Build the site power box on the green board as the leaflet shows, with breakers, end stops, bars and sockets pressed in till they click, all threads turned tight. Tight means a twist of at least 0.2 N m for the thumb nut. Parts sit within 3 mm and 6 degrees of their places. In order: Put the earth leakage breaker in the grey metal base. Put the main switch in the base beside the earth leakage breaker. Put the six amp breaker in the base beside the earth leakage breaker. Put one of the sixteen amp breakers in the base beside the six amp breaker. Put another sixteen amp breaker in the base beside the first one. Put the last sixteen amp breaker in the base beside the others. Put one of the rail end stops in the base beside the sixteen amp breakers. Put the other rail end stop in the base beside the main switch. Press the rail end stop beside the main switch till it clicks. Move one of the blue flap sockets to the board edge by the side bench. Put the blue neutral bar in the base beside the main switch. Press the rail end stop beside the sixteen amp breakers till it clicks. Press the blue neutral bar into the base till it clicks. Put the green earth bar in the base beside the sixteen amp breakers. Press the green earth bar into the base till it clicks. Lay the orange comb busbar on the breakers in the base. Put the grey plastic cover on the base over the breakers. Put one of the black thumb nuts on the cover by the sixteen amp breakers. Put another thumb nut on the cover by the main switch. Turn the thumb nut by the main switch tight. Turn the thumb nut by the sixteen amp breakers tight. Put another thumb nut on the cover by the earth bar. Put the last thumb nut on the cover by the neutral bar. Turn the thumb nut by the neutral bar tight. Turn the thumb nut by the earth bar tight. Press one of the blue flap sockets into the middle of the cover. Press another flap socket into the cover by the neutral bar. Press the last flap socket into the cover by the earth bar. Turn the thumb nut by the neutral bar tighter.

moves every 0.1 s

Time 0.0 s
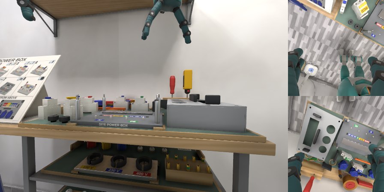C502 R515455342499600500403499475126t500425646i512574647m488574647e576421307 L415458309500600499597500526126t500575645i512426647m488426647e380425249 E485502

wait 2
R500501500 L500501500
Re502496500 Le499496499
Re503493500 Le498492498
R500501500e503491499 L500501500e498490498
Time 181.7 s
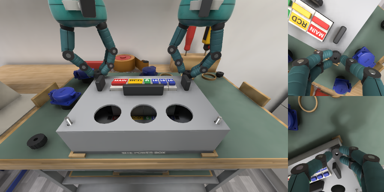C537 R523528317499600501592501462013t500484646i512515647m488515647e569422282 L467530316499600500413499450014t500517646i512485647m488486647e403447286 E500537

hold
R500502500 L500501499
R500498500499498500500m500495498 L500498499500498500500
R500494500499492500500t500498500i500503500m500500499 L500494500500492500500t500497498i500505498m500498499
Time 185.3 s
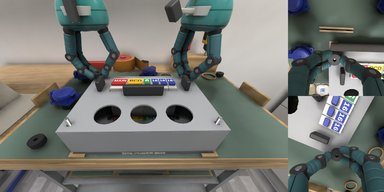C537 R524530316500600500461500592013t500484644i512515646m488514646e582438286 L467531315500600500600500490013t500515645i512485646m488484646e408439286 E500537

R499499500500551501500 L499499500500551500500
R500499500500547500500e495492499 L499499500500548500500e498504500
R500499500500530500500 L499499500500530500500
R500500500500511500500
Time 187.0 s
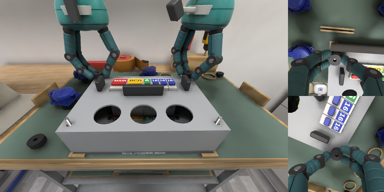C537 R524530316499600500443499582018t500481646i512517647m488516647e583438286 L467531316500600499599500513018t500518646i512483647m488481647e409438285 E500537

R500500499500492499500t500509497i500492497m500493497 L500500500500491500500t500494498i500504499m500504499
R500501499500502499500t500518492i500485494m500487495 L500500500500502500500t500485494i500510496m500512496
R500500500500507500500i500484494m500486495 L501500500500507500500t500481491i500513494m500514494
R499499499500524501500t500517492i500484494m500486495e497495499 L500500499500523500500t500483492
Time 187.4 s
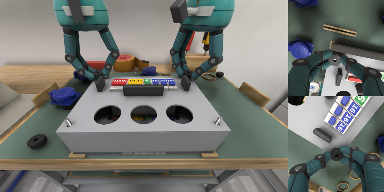C537 R524530316500600500441500581014t500483645i512516646m488514646e583438286 L467531316500600499599500517014t500516645i512485646m488483647e409438285 E500537

R499499499500541500500t500519491i500483493m500484494 L500499499500541500500t500481492i500514494m500516494
R499499499500551500500t500522489i500482492m500482492e493491499 L500499498500552500500t500479490i500516493m500517493
R500500500500552500500t500522489m500480491 L499500498500552500500t500477489m500520492
R501499500500534500500i500485493 L499500499500534500500t500476487i500517493
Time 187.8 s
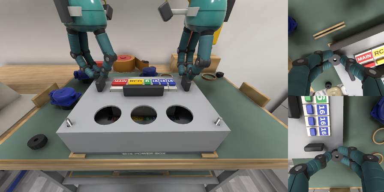C537 R523530316499600500506500600012t500484644i512511645m488516647e581435286 L467532315500600499586500450012t500515645i512486645m488486646e407441286 E500537

Ri500487494m500478490 L500499501500512500500m500516494
Li500519492m500515493
hold
Rt500516493i500490496m500483493 L500500501t500481492i500515495m500512495
R501500500t500506498i500497499m500494498 Lt500493498i500505499m500504499
R500500500t500499500i500501500m500501500 L500500500t500501500i500499500m500499500
R500500500500500500500t500498500i500502500m500502500 Lt500502500i500498500m500498500
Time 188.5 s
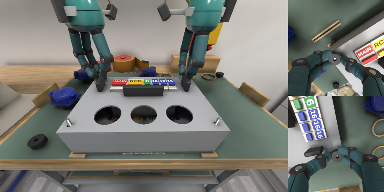C537 R523530316499600500516500599014t500484644i512512646m488518647e580435286 L467532315500600499581500441014t500516645i512484646m488486646e407442286 E500537

Rt500496500i500504500m500503500 Lt500503500i500497500m500497500
Rt500496500i500504500m500503500 Lt500504500i500496500m500496500
R500499500t500493500i500509500m500505499 Lt500506500i500494500m500492500
R500494500t500492501i500510501m500503500 L500494500m500492500
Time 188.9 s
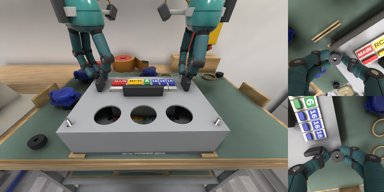C537 R523530316499600500516500599022t500479644i512517646m488521647e580435286 L467532315500600499581500441023t500521645i512480646m488481646e407442286 E500537

R501487501t500491501i500510501m500503500 L500488499499499500500
R505482504t500492501i500505501m500502500 L498483497500496500500t500503500i500497500
R512483510500499500500t500496501e508493494 L496483493500490500500t500502500e494486492
R526492520500497500500t500502500e513500495 L491489486500480500500e490485490
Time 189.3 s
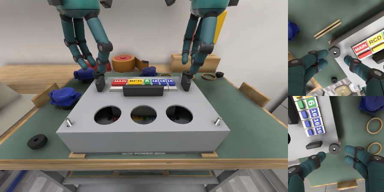C537 R525524318499600501515500599037t500470645i512525647m488524647e583432283 L466525314500600499585500447032t500525645i512476646m488475646e405438283 E500537

R539504529499496500500t500504500i500499500e518510496 L487496480500471500500e486488489
R547515534499496500500 L483500475500463500500e482490486
R550520539501496500500 L481499472500459500500e481488483
R552526539500495499500 L480503470500457500500e482490483
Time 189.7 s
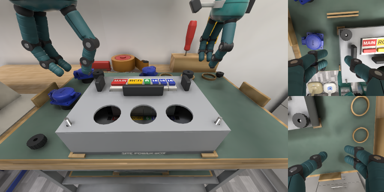C537 R545529333499600500509500600033t500474645i512525647m488525647e591439283 L459524303500600500600500497033t500526645i512475646m488475646e398432277 E500537

R552528538500495499500 L481507470500457500500e483494485
R548528536501495500500 L481517471499457500500e484501489
R543527533501496500500 L480529471499457500500e486508494
R531518525501497499500 L482536473500460500500e490513499
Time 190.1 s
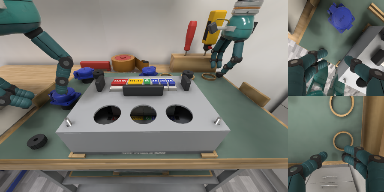C537 R566540349499600500502500600033t500474645i512524647m488525647e592453285 L451531290500600500581500559033t500526645i512475646m488475646e390432272 E500537

R519512514 L484539476500464500500
R508504507501499500500 L489528483500474500500
L493518489499484500500
L497508495500493500500
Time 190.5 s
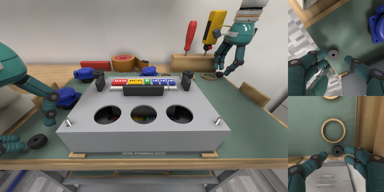C537 R572544352499600500500500600033t500474645i512524647m488525647e592457286 L446544282500600500551500586033t500526645i512475646m488475646e388439273 E500537

L499502499500498500500
hold
L500500500
R500501500 L500501500
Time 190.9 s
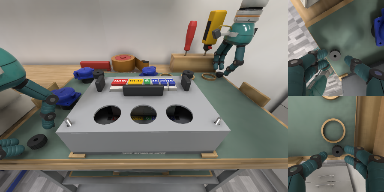C537 R572544352499600500500500600033t500474645i512524647m488525647e592457286 L445545281500600500550500587033t500526645i512475646m488475646e387440273 E500537

R500504501 L500505500
R500508501t500504500i500496500m500496500 L500508500t500496500i500504500m500504500
R499510501t500503499i500497499m500498499 L500509500t500497499i500501500m500502500
R499508500t500503500i500497500m500497500 L500509500t500494498i500504499m500504499
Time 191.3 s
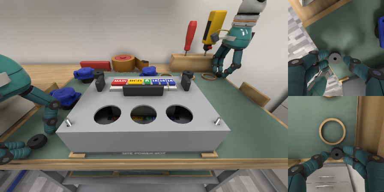C537 R571547353499600500500500600027t500477645i512522646m488522646e591459287 L445548281500600500550500587028t500523645i512477646m488477646e388442274 E500537

R500505500t500503499i500497499m500498499 L500506500t500499500i500501500m500501500
Rt500506498i500495499m500496499 Lt500496499i500503499m500503499
Rt500510497i500492498m500492498 Lt500501501i500501501m500501501
Rt500506498i500495499m500495499 Lt500499500i500501500m500501500
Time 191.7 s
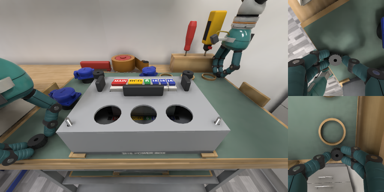C537 R572547353499600501500499600016t500483643i512517645m488517645e591459287 L445549281500600500550500587024t500521645i512479646m488479646e388443275 E500537

R500502500t500506499i500495499m500496499 Lt500499501i500501501m500501501
Rm500496499 Lt500497500i500504500m500504500
R500502500t500507498i500495498m500495499 Lt500497500m500504500
Ri500494499 Lt500496500i500505500m500505500
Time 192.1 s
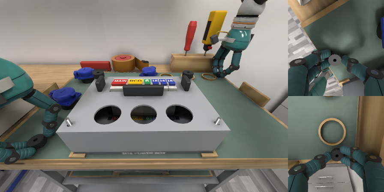C537 R572548353499600500500500600015t500484644i512516645m488516645e591460287 L445549281500600500550500587019t500518645i512482646m488482647e388443275 E500537

Rt500507498m500495499 Lt500499500i500504500m500502500
Lt500501500i500505500m500499500
Rm500495499 Lt500497499i500502499m500503499
Rt500508498i500494498 Lt500492497i500503498m500506498
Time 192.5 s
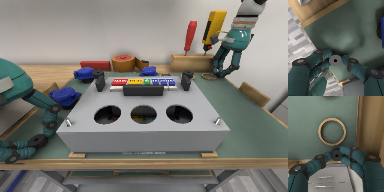C537 R572548353499600500500500600014t500484644i512515646m488516645e591460287 L445549281500600500550500587018t500518645i512485646m488483647e388443275 E500537

Lt500491497
Lt500494498
L501501500t500494498i500504499m500506498
hold
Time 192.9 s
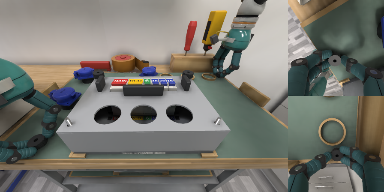C537 R572548353499600500500500600014t500484644i512515646m488516646e591460287 L445550281500600500550500587016t500517645i512485646m488483647e388443275 E500537

Lm500507498
Lt500493498
hold
Li500504499
L500500501
R500497500 L500495501i500505498
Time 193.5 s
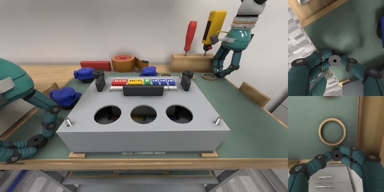C537 R572548353499600500500500600014t500484644i512515646m488516646e591460287 L445549281500600500550500587016t500516645i512485646m488483647e388443275 E500537

R500489500 L500488500t500492497m500508497e500489496
R499475500500498500500t500509497i500493498m500493498 L500476500500499500500i500506498
R498464497500495500500 L502466500499496501500t500491497m500509497
R495458493500487500500e507473490 L505461499499488501500
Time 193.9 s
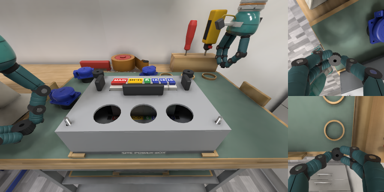C537 R571535352499600501494499600014t500484644i512516646m488516646e593454286 L446537282500600499545501589015t500516645i512485646m488483646e387436271 E500537

R492462487500478500500e508474489 L508463499499479500500
R488472482500469500500e511480488 L512472499499470500500t500490496
R486484479500462500500e512487489 L516484499499464501500
R485493477499458500500e511492491 L517493499498461501500
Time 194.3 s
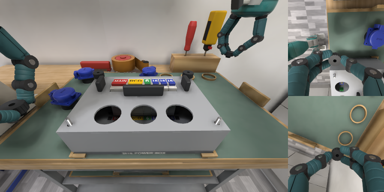C537 R565525344499600501446499584014t500484644i512516646m488516646e598445281 L452527281499600498499502600015t500516645i512485646m488483646e389429269 E500537

R485497477499457500500e509495492 L517497499499460500500
R484499477500458500500e508497493 L517500499499459500500
R484500477500458500500e507497494 L517500499499459499500
R484502476499458500500e506499495 L517501498499460499500
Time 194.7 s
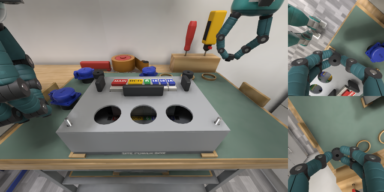C537 R558524333500600501406499534014t500484644i512516646m488516646e601443277 L459526280501600497441503581015t500516645i512485646m488483646e396427273 E500537

R484500477500458500500e506498495 L517500499499460499500
R484499477500458500500e505498495 L516499499499463499500
R484501476500458500500e504500497 L513501498499468500500
R484499477500458500500e504498496 L509500499500477500500
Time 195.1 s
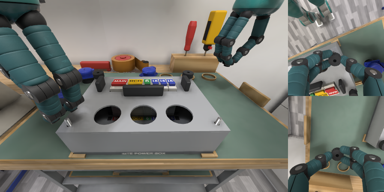C537 R551524323499600501405500470014t500484644i512516646m488516646e604442275 L466526280503600497409504540015t500516645i512485646m488483646e403425276 E500537

R484501476500458500500e503500498 L505501499500486500500
R484500476500458500500e502499498 L503500500500493499500
R484500476500458500500e501500499
R485499477500458500500e501499499
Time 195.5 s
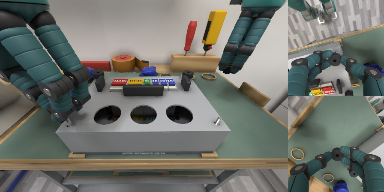C537 R544524312499600502442501419014t500484644i512516646m488516646e605442274 L467526280504600498405504532015t500516645i512485646m488483646e405424276 E500537

R485501476500458500500e500499500
R484500477500458501500
R484499477500458500500
R484501476500458500500
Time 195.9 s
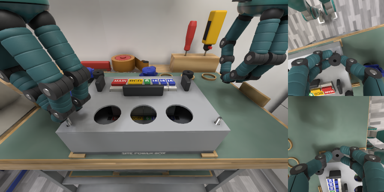C537 R537524302498600501503501400014t500484644i512516646m488516646e604442275 L467526280504600498405504532015t500516645i512485646m488483646e404424277 E500537

R484500477500458501500e494500504
R485500477500458500500e494498504
R484500476501458500500e491499506
R484500476501458501500e492500506
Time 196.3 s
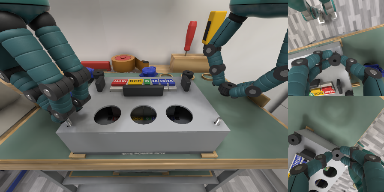C537 R530524291497600501563503422014t500484644i512516646m488516646e601442277 L467527280504600498405504532015t500516645i512485646m488483646e404424276 E500537

R485500477500459501500e490502507
R486499479500461500500e490500507 L500499500
R487500481500466500500
R490500486500475500500
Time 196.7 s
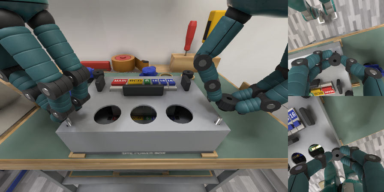C537 R524524282497600500594503467014t500484644i512516646m488516646e597442280 L467526280504600498405504532015t500516645i512485646m488483646e404424277 E500537

R495500491500485500500
R498500496500493501500
hold
hold
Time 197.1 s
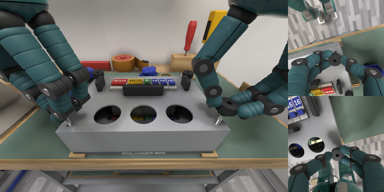C537 R523524281496600500597504476014t500484644i512516646m488516646e596442281 L467526280504600498405504532015t500516645i512485646m488483646e404424277 E500537

R499503500500500497500 L499502499503500501500
R499505499499500495500 L498503498506500501500
R499505499499500496500 L499503499
R500504500 L499503499
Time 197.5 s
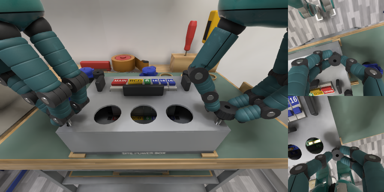C537 R523526280502600499597498476014t500484644i512516646m488516646e593443283 L467528279503600503405502532015t500516645i512485646m488483646e406423277 E500537

R500504500 L500505500
R500505500 L500506500
R500506500 L500506500
R500506500 L500505500
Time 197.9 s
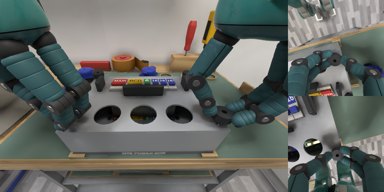C537 R523528280502600499597498476014t500484644i512516646m488516646e592444283 L466530279503600503405502532015t500516645i512485646m488483646e406425278 E500537

R500505500 L500505500e505500502
R500505500 L500505500
L500503500
hold
R500503499500500500500
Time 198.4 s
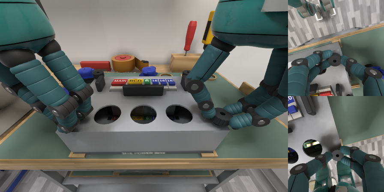C537 R523529281501600499597498476014t500485644i512516646m488516646e592445284 L467531280503600503405502532015t500516645i512485646m488483646e407425279 E500537

hold
hold
R500502500500524500500t500509496i500492497m500492498e500498500 L499501500500525500500t500490496i500506498m500511496
R501501500500548500500t500510496i500491497 L499501501500549500500t500489496i500507498
R501501501500557500500m500491497 L500501501500558500500
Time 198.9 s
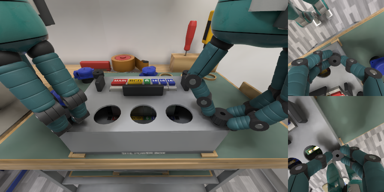C537 R523529281501600499583499445014t500485644i512516646m488516646e592444284 L467531280504600502422502563015t500516645i512485646m488483646e406426278 E500537

R501502501500558500500e502499498 L500501501501559500500e498504501
R501502500500558500500 L500501501501559500500
R501502500500558501500 L500501501500560501500
R501502500499558501500e503499498 L501501501500559501500e501505504
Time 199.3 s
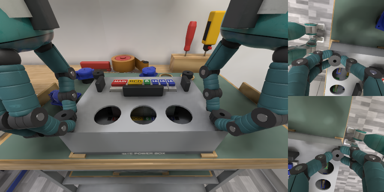C537 R524530281499600499511499401014t500485644i512516646m488516646e593445283 L467532280504600498501502600015t500516645i512485646m488483646e405428279 E500537

R501502500499558500500 L501501501500558500500
R501501499500558500500 L501501500500559500500e502505504
R501501499500558500500 L501501500500559500500
R501502499500557500500e501498499 L501501500500558500500e504505504
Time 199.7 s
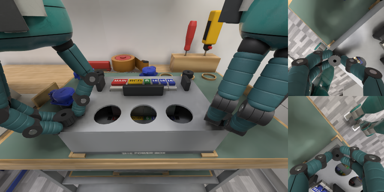C537 R524529281498600499431498428014t500485644i512516646m488516646e595444282 L468531280501600495578502562014t500516645i512485646m488483646e406430281 E500537

R501502499500558500500 L501501499500559500500
R500502499500558500500 L501501499500559500500
R500502499500557500500e499499500 L500501499500558500500e504503504
R500501499500557500500 L500501499500558500500
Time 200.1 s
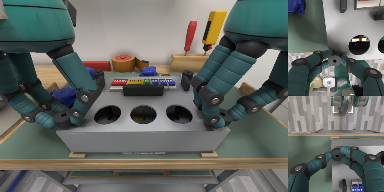C537 R525530280498600501400498505013t500485644i512515646m488516646e594443282 L468531280497600496598502479015t500516645i512485646m488483646e407432282 E500537

R500501499500558500500 L500501499500559500500e504501502
R499502499500558500500 L500501499500559500500
R499502499500558501500e497499501 L499501498500558500500
R499502499500558501500 L499501499500558500500
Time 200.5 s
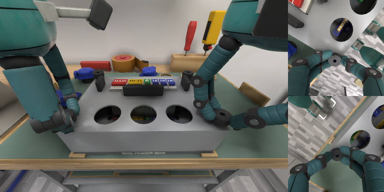C537 R524530280499600502432498573013t500485644i512515646m488516646e593443282 L468531279495600499554502416014t500516645i512485646m488483646e408433283 E500537

R499501499500558500500 L499501499500559501500e499502501
R499502500499557500500e495500503 L499501499500559500500e498500500
R499502500499558500500 L498501499500559500500
R499501500500558500500 L498501500500558500500e495500497
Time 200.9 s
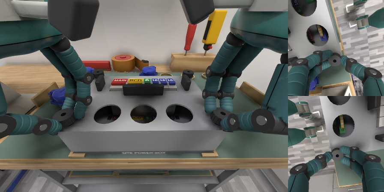C537 R524529280501600502522498597013t500485644i512515646m488516646e592442283 L467531279496600504458502409014t500516645i512485646m488483646e406433283 E500537

R499502500500558500500t500508497i500494498m500494498 L498501500499558501500t500492497i500505499m500509498
R499502501500558500500t500503499i500498499m500498499 L498501500500559501500t500497499i500502499m500503499
R500502501500553500500t500499500i500501500m500501500e497499501 L498501500500554500500t500501500i500499500m500499500e493501497
R500502500500533500500t500498500i500502500m500502500 L499501500500534500500t500502500i500498500m500498500
